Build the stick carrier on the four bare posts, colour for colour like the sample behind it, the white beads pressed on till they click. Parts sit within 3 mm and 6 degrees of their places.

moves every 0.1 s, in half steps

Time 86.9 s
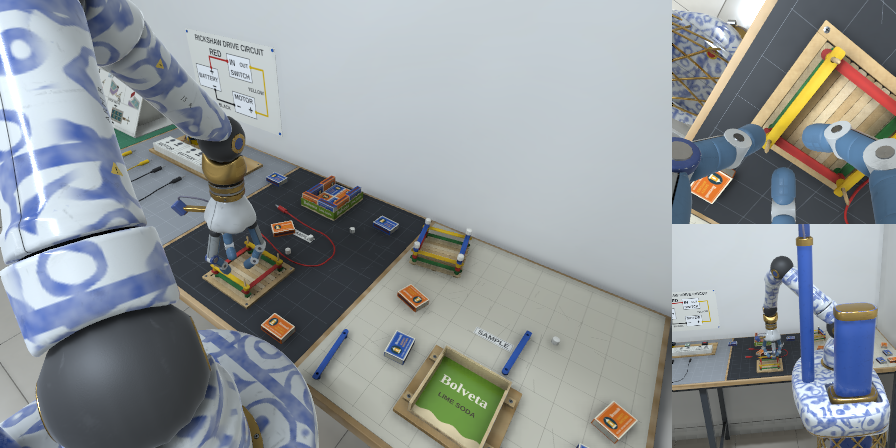C537 R450631396495600494551508586031t500477647i520512647m480511647e432509350

R534480467502464501500
R536488463502462501500
R538492464502462501500
R538496464502462501500
R538498464503462499500
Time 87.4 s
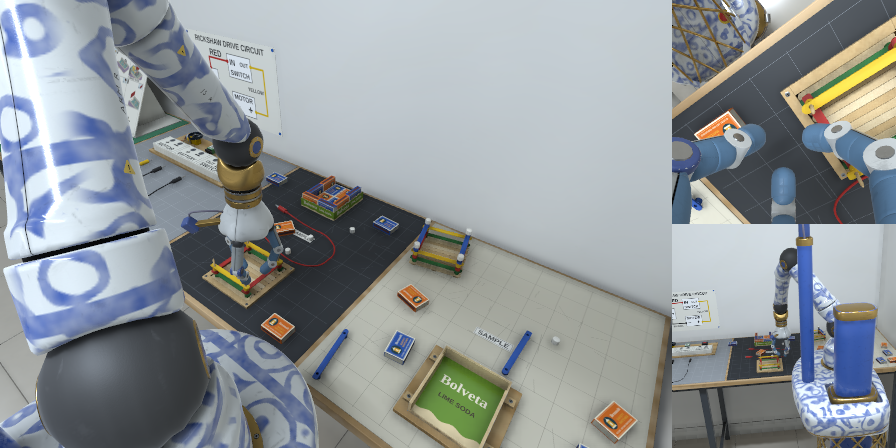C537 R460629387496600495519505598031t500477647i520512647m480511647e441502345

R538500464503462499500
R536500463502462501500
R536500463502462501500e526486490
R538498464502462501500
R538498464503462499500
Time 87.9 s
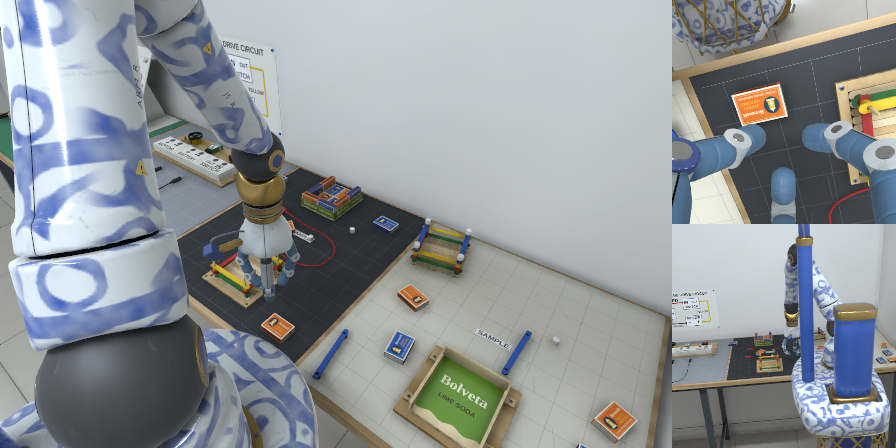C537 R469629377497600497484503599031t500477647i520512647m480511647e449498342

R538500464503462499500
R536500463502462501500
R536500463500462500500
R538500464501464498500
R536500463503462499500
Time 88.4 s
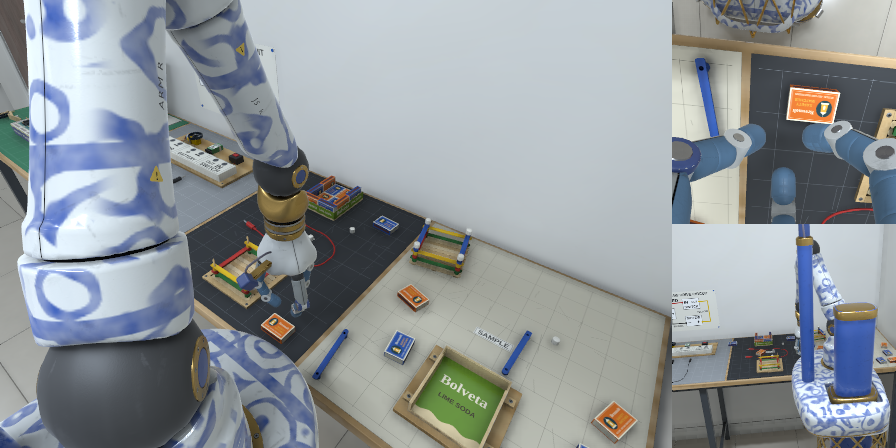C537 R479629368498600498451501587031t500477647i520512647m480511647e458494338

R538502464503462499500
R537508466503462499500
R534514467501462498500
R532520468501462498500
R528530471501462498500
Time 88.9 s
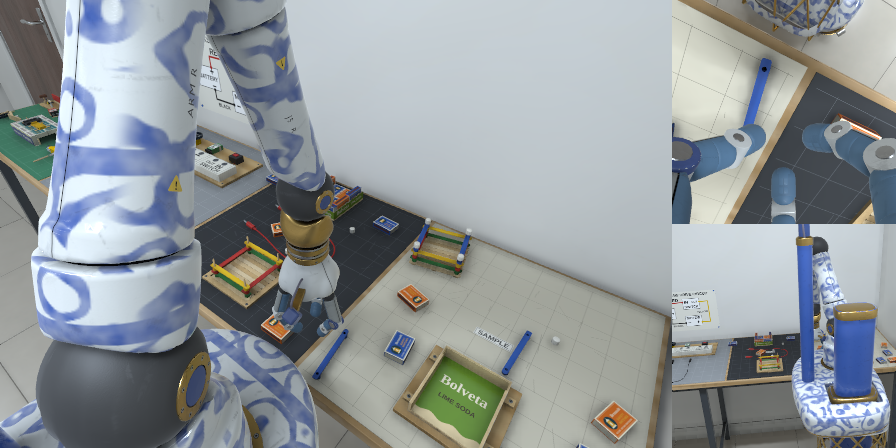C537 R489632359500600500424500565031t500477647i520512647m480511647e469494336

R523538477500466500500
R516548483500474500500
R510548491502486501500
R504532495502494501500
hold
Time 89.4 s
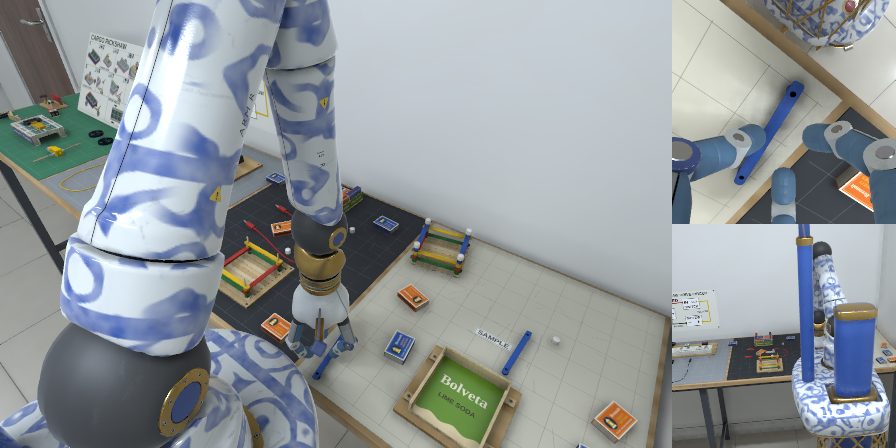C537 R492643356499600500414499551031t500477647i520512647m480511647e481501341

hold
hold
R508506508
R515514515
R515522515
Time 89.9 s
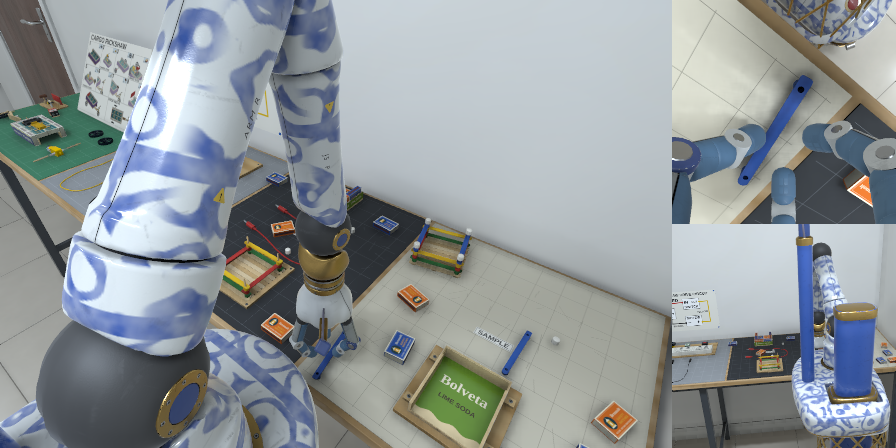C537 R494645358499600500414499551031t500477647i520512647m480511647e483502343

R510528511
R507524505501498498500
R502518501
R500510500
hold
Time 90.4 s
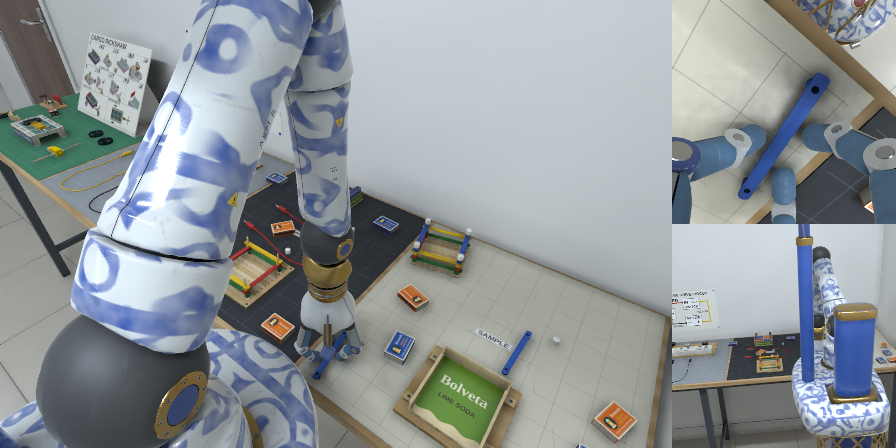C537 R495650359500600500414500550030t500477647i520512647m480511647e486507347

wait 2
R500502500t500505500i496497500m505497500
hold
R500504500t500505500i496498500
Rt500505500i495498500m505497500
Rt500505500i495498500m504497500
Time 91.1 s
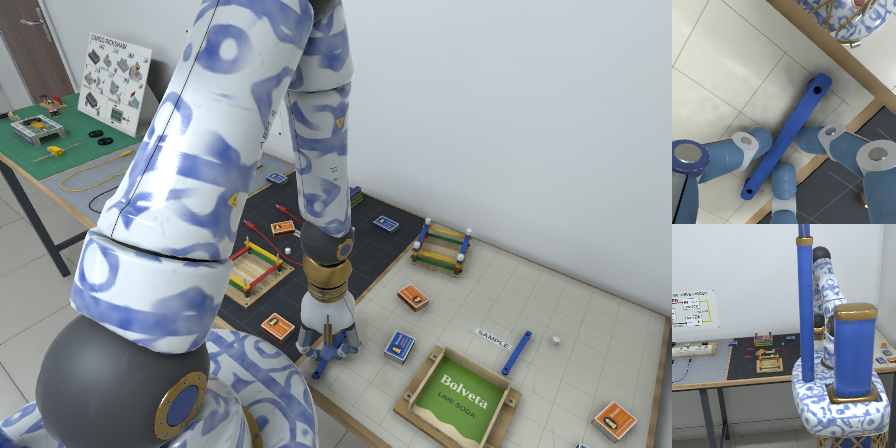C537 R495650359500600501414500550020t500482647i516509647m485509647e486507347

Rt500505500i496498500m505497500
Rt500501500i495497500m502499500
R498504499i495497500m500500499
Rt500500499i495496499
Ri495496500m499500500
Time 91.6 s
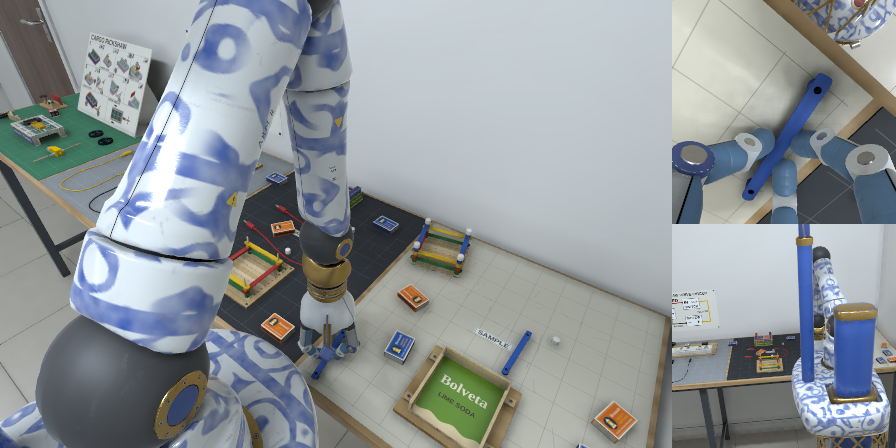C537 R495650359500600500414500550014t500484647i511507647m487508646e486507347

R500498500t500505498i497498498m505497498
R502488501t500507498i496497497m508495497
R499462502500502500500t500508497m507496497
R496436505i498496497m503496498e441452465
R482420521498504499500t500506498i499495499m499496500e414446462
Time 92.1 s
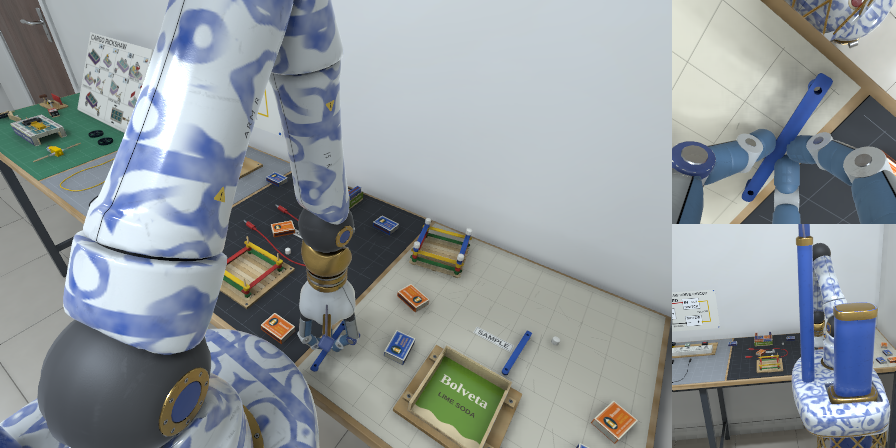C537 R494642359500600500414500551008t500485647i507507645m492507645e480501343

R467420540497506497500e407454463
R451440557497508497500e414476482
R438464571497508497500t500506497i497496498m503497498
R431484581496506498500
R429496582498506499500
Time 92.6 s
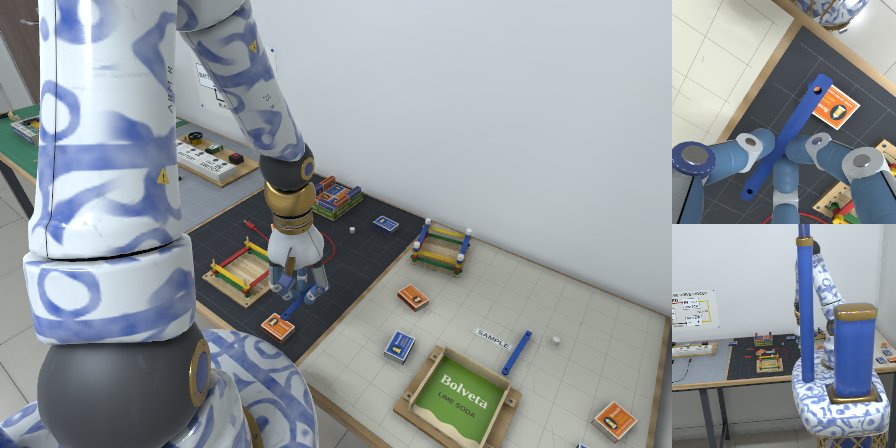C537 R481628375503600498417503556007t500484647i507506645m492506645e459496340

R429502580499508497500
R429502580499508497500
R429504580499506497500
R433508578501506498500e450536535
R443518564
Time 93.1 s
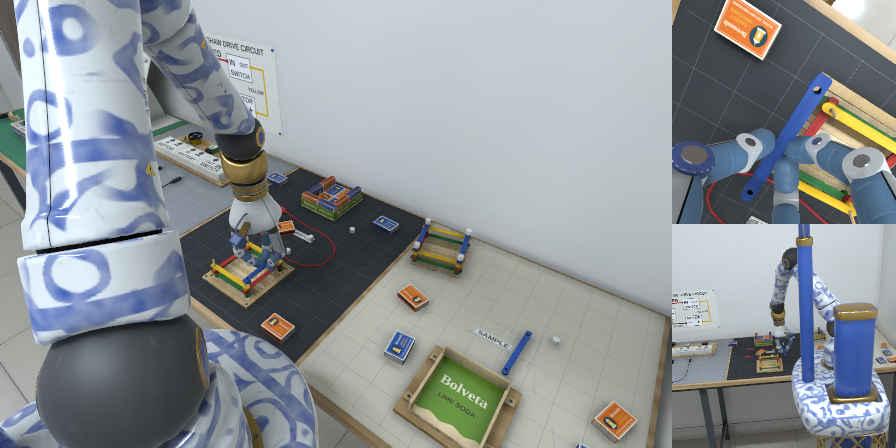C537 R463629396505600496421507561007t500484647i507506645m492507645e445504349

R458526545500502500500
R479520523
R494508508
hold
hold
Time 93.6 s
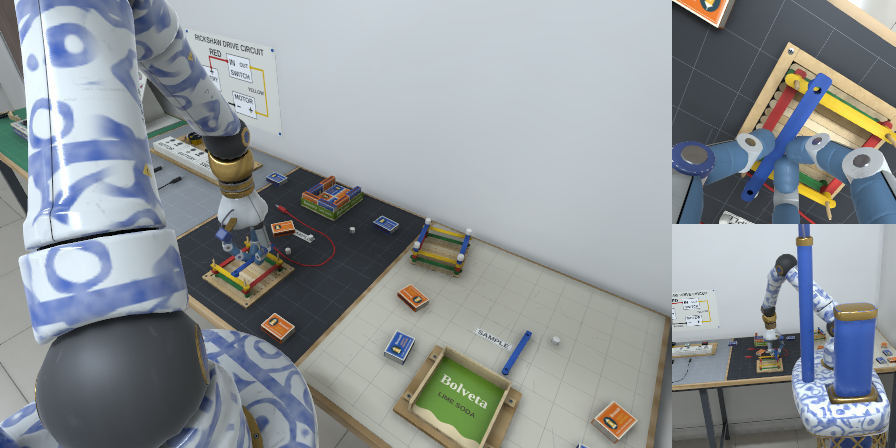C537 R457633402505600496422507562007t500484647i507506645m492507645e441509354

hold
hold
R506504501
R512508503
R514508502
R514508502
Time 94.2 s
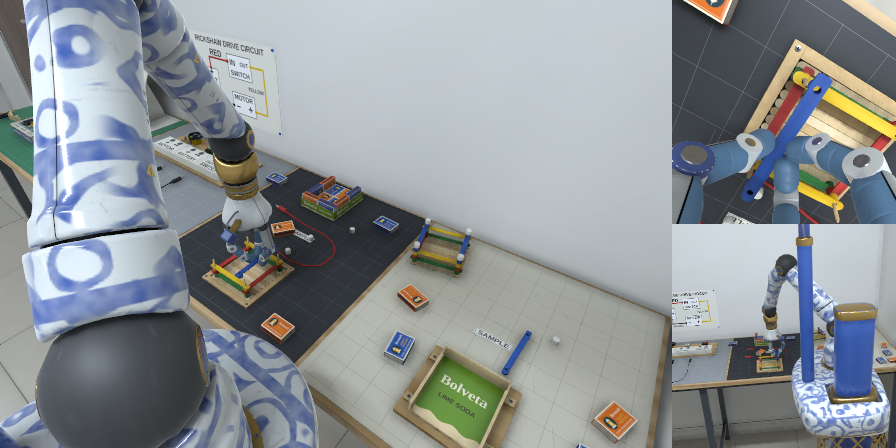C537 R459634403505600496422507562007t500484647i507506645m492507645e443510355

R508508501
R504506502498502499500
R500506500
R500508500500500500500
R500510500
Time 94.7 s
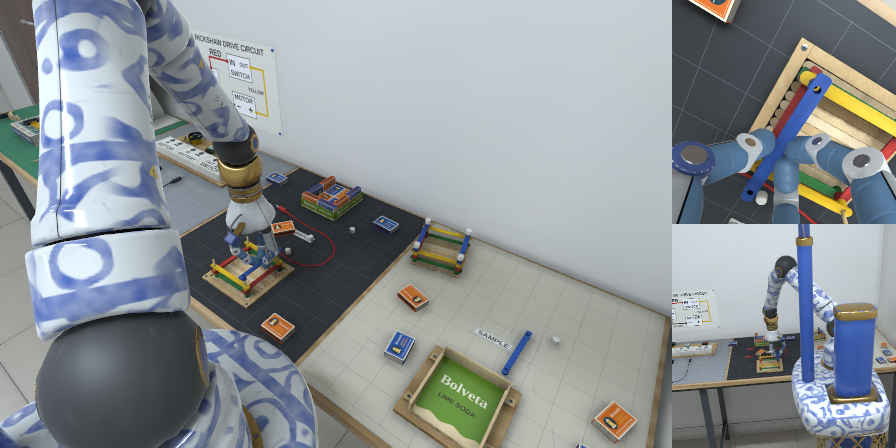C537 R460637403505600495422507563007t500484647i507506645m492507645e443511356

R500512500
R500514500
R500514500
R500512500
R500508500
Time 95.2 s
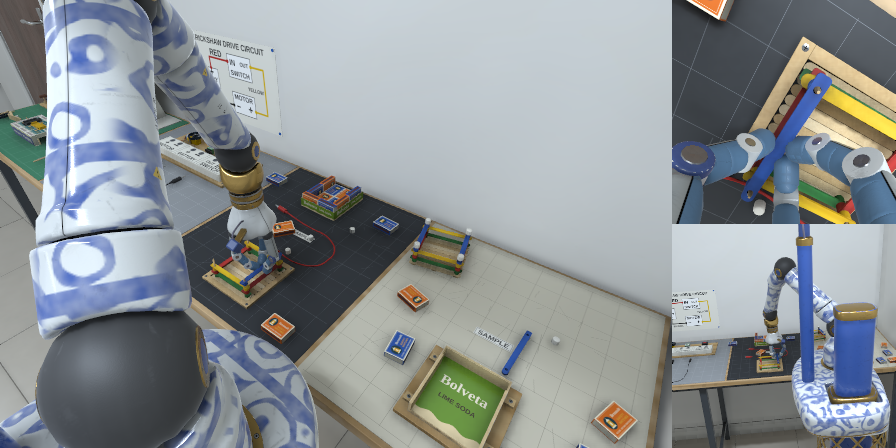C537 R460640403505600495422507562007t500484647i507506645m492507645e443513358

hold
hold
hold
Rt500503499i499498499m501498499
Rt500501500i499500500m501500500
Rt500499500i501500500m499501500
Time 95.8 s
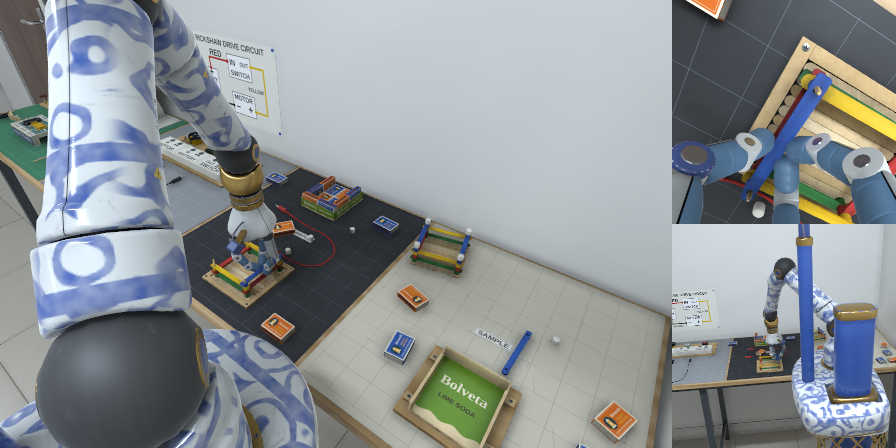C537 R460641403505600495422507562008t500483648i507507646m492507645e443513358

Rt500498500i502501500m498501500
Ri503501500m497501500
Rt500497499i503501500m497501500
Rt500493500i510504501m492504501
Rt500495499i510504501m491503501
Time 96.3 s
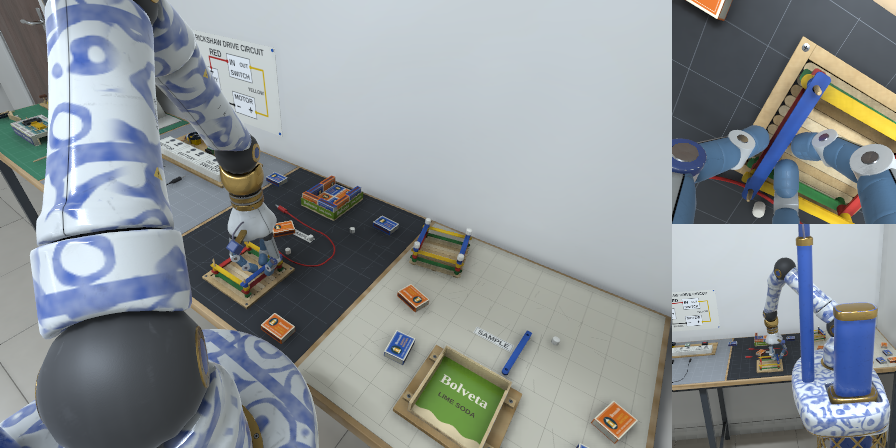C537 R460641403505600495422507562021t500478647i513509646m487510646e443513358

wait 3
Ri501500500m499501500
Ri501500500
hold
hold
R509472495
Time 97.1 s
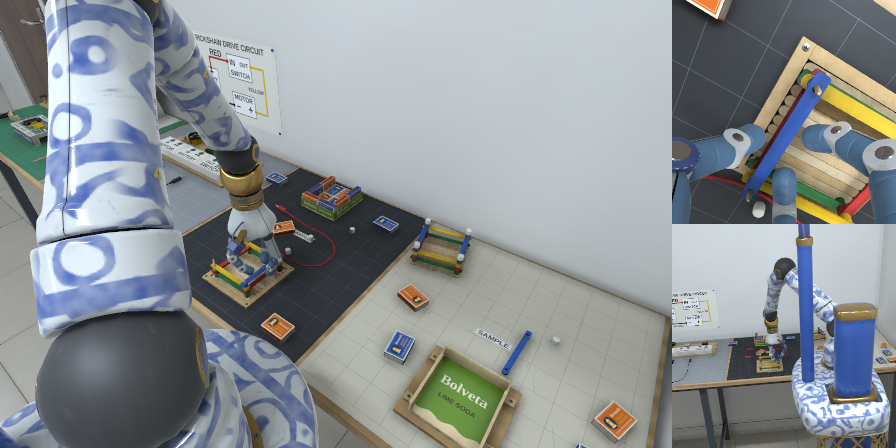C537 R460640403505600495422507562030t500476646i520512647m481512646e443513358

R522446490
R548442480
R575456470
R592474464502502501500e546474479
R596488461e550484487
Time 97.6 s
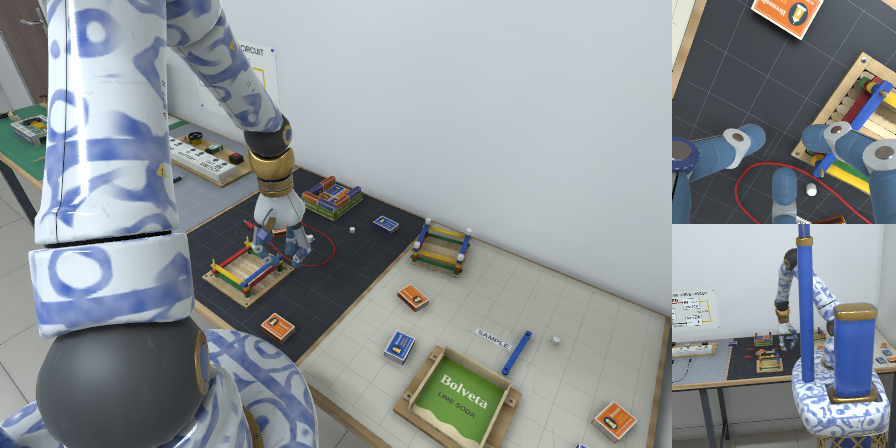C537 R477629396505600496423506563030t500476646i520512647m481512646e451504351

R596496461502502501500e553490493
R597500460499502502500e555494494
R598500462e555498494
R596500461500502500500e557498490
R596498461502502501500e557500490
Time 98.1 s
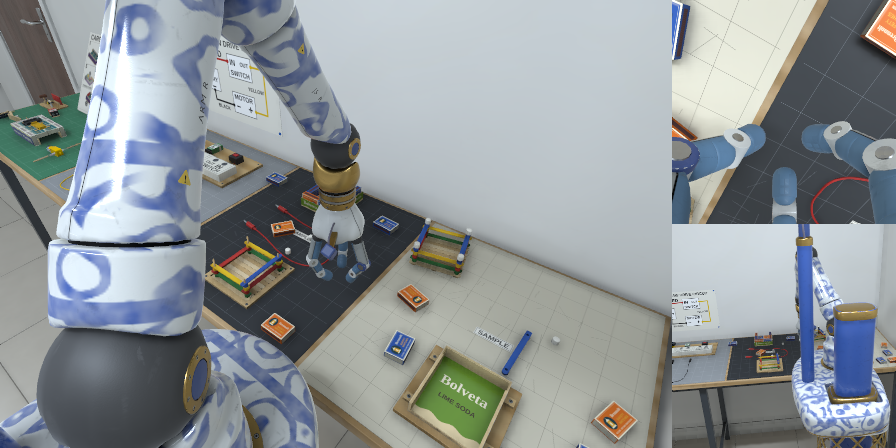C537 R503629385503600497424505564030t500476646i520512647m481512646e467503349

R597498460502502501500
R598500460
R598500462502502501500
R598500462
R597500460502502501500
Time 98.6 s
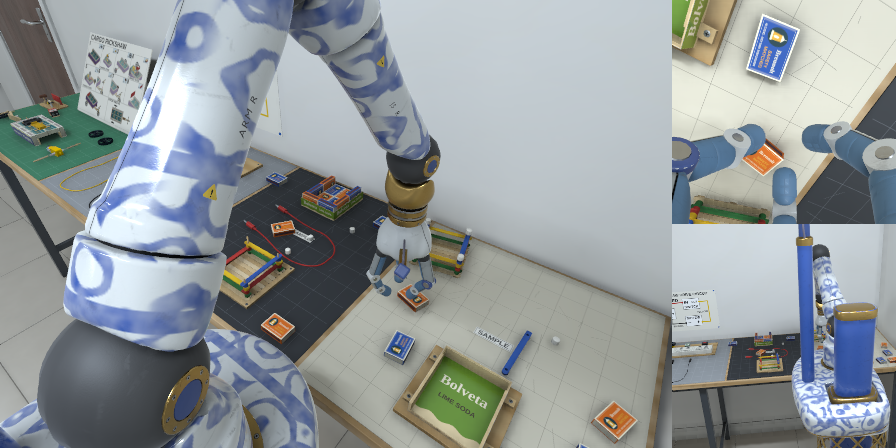C537 R529629375502600498424503565030t500476646i520512647m481512646e483504345

R596500461
R598500462500502500500e552520490
R596500461500502500500e552522492
R596500461502502501500e554524487
R596504461
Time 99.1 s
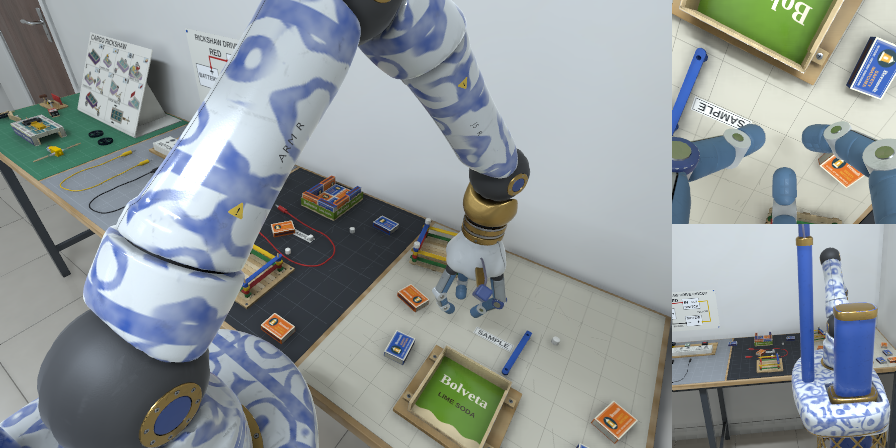C537 R554629364500600499425501567030t500476646i520512647m481512646e498510342

R596510461503502499500
R588528464503502499500
R575548470502502501500
R550562481
R524560491501502498500
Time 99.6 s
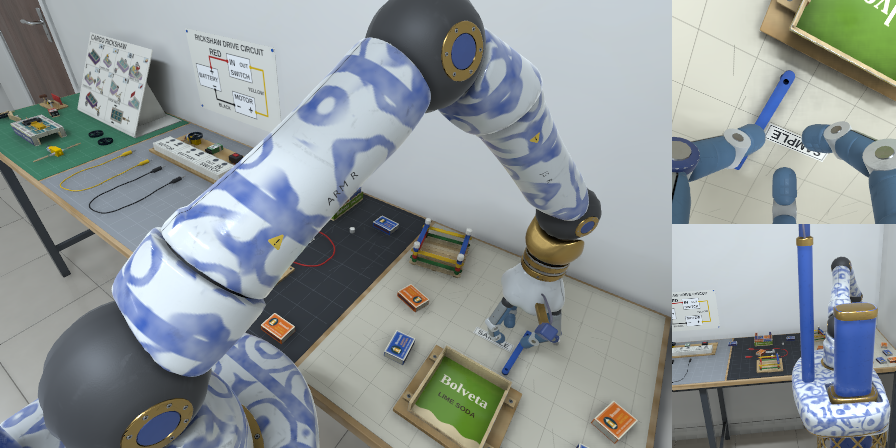C537 R573640357499600500426499568030t500476646i520512647m481512646e514522339

R506536496
R500512500
hold
hold
R500500500
R502502501
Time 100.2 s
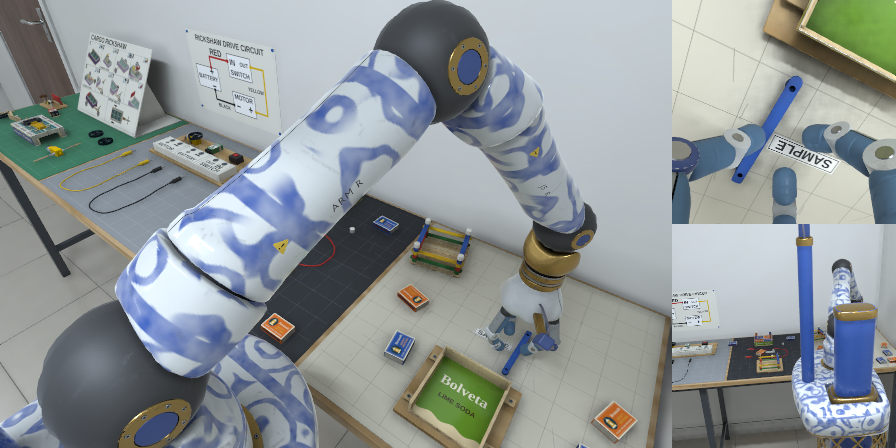C537 R574643356500600500427500568030t500476646i520512647m481512646e516525339

R510506502
R517514505
R517522505500498500500
R510528502
R504524502
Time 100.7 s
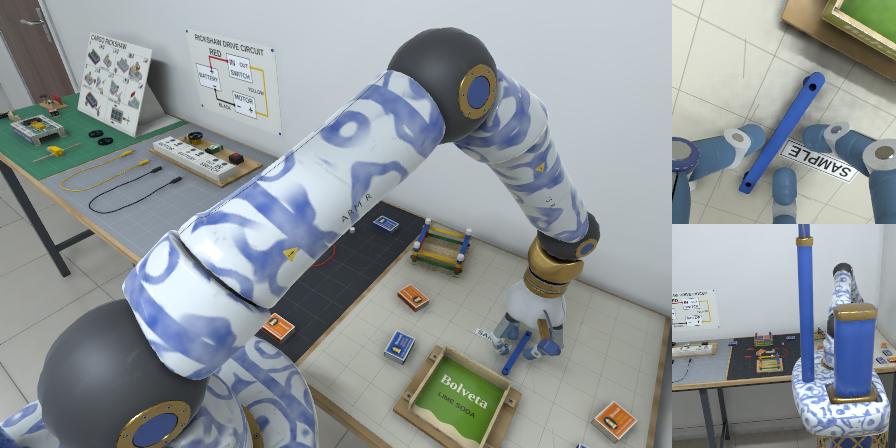C537 R577648357500600500426500567030t500476646i520512647m481512646e519530340

R502518501
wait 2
R500504500t500502500i498499500m501499500
R500506500t500504500i496498500m503498500
hold
Rt500504500i497497500m503498500
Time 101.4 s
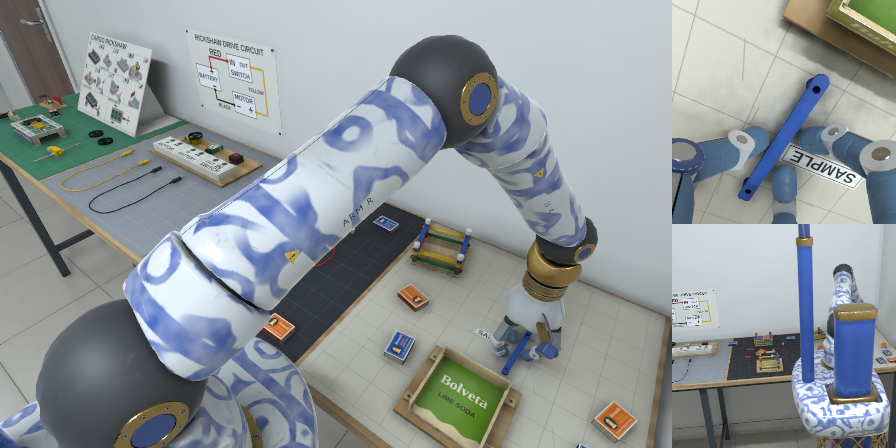C537 R577649357500600500426500567024t500480646i517510646m483510646e520531340

Rt500504500i497497500m503498500
Rt500504500i497498500m503498500
Rt500504500i497498500m503498500
Rt500504500i497498500m503498500
Rt500504500i497498500m503498500
Rt500499500i496498500m503498500
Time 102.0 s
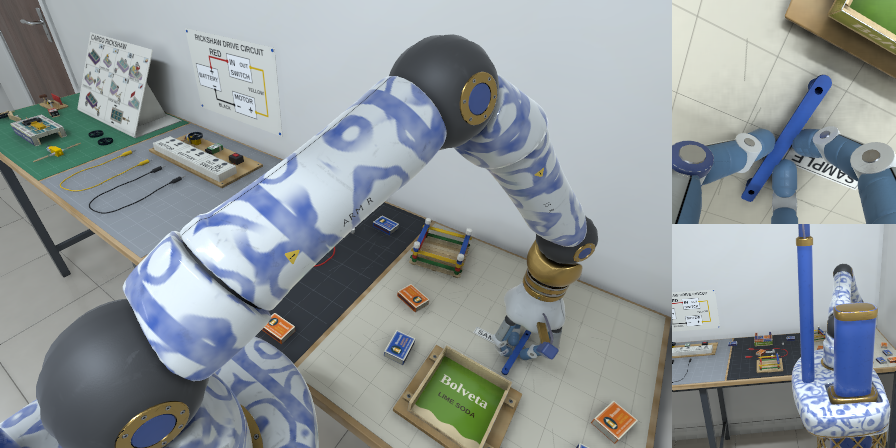C537 R577649357501600500426501567015t500484647i513508646m487508646e520531340

R497500501i501500500m504497500
R497490501m504497500e494494504
R497462501m504497500e484476502
R492434503m504497500
R474420510t500503499i497498499m502498498
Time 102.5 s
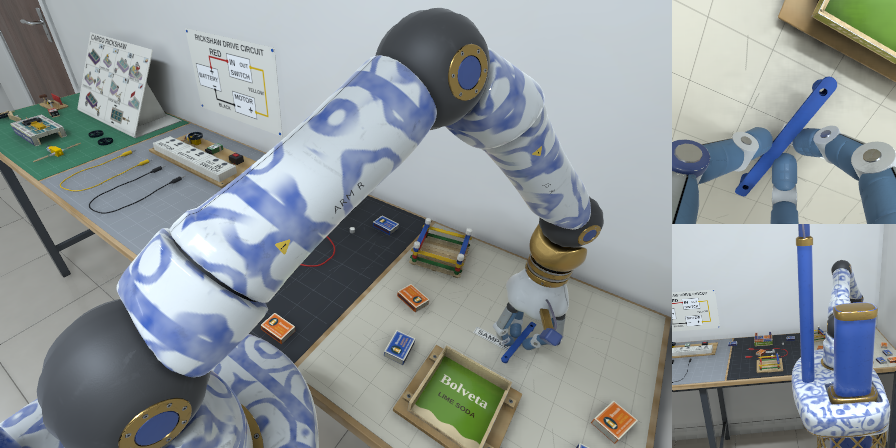C537 R576640358501600500426500567013t500482647i514508646m492505647e517526340

R452418520498498499500t500506498i493496497m505497496
R427440531
R411466537t500506498i496497498m503497498
R401484541i500498500m501496499
R400494543498498499500m500495499e436470522
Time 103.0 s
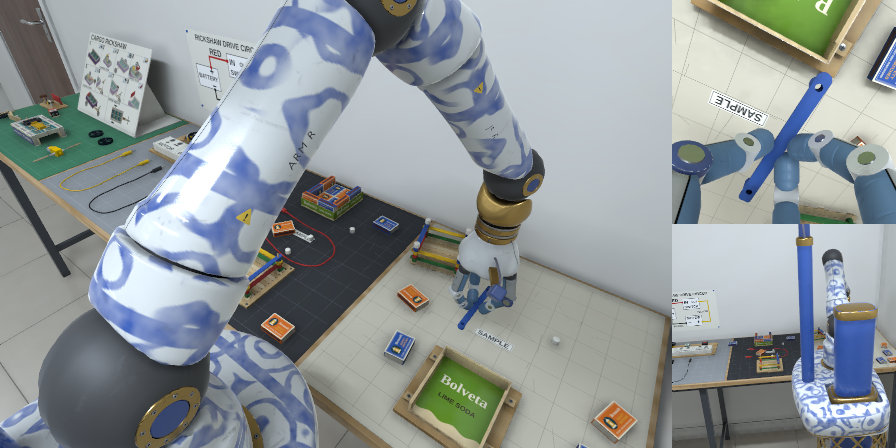C537 R557629366501600500426501567008t500484647i509506645m494506645e501511341

R400500543e437476524
R401500541e438480521
R401500541499498502500
R399500541497498501500
R399500541
